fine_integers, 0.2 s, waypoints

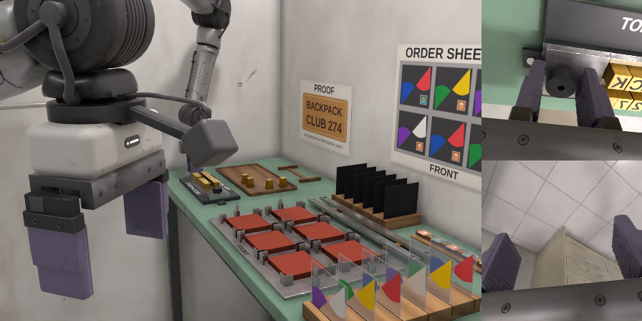R 410 -485 1170, 0 0 -100, 0 -100 0, 94. L -24 545 923, 0 -1 -100, 66 -75 0, 34. Base. Camera 626 -766 1326, -34 91 -25, 94 35 -2
40977,-48526,116954,-31414,4,3,9400,-2435,54488,92282,29334,11096,-38,3395,0,0,0

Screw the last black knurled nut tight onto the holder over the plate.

40976,-48528,116952,-31416,4,4,9400,-2437,54503,92284,25766,17949,-17,3394,0,0,-1
